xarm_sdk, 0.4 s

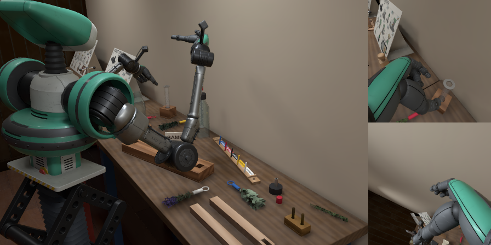R 518 -147 487, 18 97 15, 98 -18 -1, 96, tips 15 -12 123, 21 106 124, 4 106 125, -13 107 122, -28 104 102. L 728 228 201, 51 -41 -76, -63 -78 0, 32, tips 15 -14 124, 15 -80 126, 6 -44 74, -10 -40 66, -21 -39 60. Base. Camera -631 -1034 724, 72 58 -38, 61 -79 -4
right.set_servo_cartesian([517.9, -147.0, 487.4, -5.4, -81.5, -94.9])
right.set_gripper_position(850)
right.move_thumb(15.0, -12.0, 123.1)
right.move_index(21.1, 105.6, 124.2)
right.move_middle(4.0, 106.3, 125.3)
right.move_ring(-12.5, 106.7, 121.6)
right.move_little(-28.1, 104.4, 102.2)
left.set_servo_cartesian([727.9, 227.5, 200.9, -180.0, -40.4, -38.8])
left.set_gripper_position(286)
left.move_thumb(15.2, -14.4, 124.1)
left.move_index(14.9, -80.0, 125.7)
left.move_middle(6.2, -43.5, 74.0)
left.move_ring(-9.6, -40.2, 66.2)
left.move_little(-21.4, -39.4, 59.6)
base.move(0.0, 0.0, 0.0)

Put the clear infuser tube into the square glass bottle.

right.set_servo_cartesian([518.5, -147.2, 487.1, -5.5, -81.4, -94.8])
right.move_thumb(14.9, -12.0, 123.1)
left.set_servo_cartesian([764.6, 209.5, 176.0, -179.8, -40.5, -38.8])
left.move_thumb(15.2, -14.2, 124.0)
left.move_index(15.6, -79.6, 124.9)
left.move_middle(6.2, -43.5, 74.1)
left.move_ring(-9.6, -40.2, 66.3)
left.move_little(-21.1, -39.7, 58.9)
base.move(0.1, 0.0, 0.0)
